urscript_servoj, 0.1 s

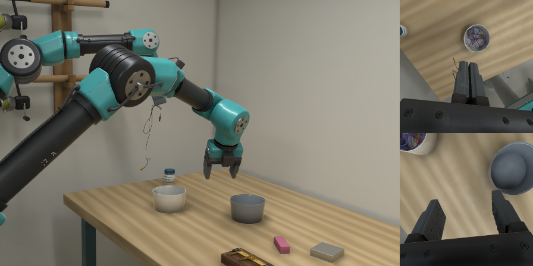R joints -3 41 72 1 54 -58, 758 -240 166, 22 36 -91, 85 -52 0, 70. L joints -25 47 47 -11 77 -23, 766 39 349, 21 -24 -95, -73 -68 1, 1. Camera -269 -1138 521, 71 68 -17, 69 -72 3
servoj([-0.0606, 0.7232, 1.2639, 0.0217, 0.9357, -1.0136]) # right
rq_move(66) # right
servoj([-0.4306, 0.8263, 0.8197, -0.1860, 1.3476, -0.3949]) # left
rq_move(252) # left

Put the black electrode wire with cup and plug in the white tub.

servoj([-0.4730, 0.8681, 0.7566, -0.2229, 1.3860, -0.2764]) # left
rq_move(248) # left
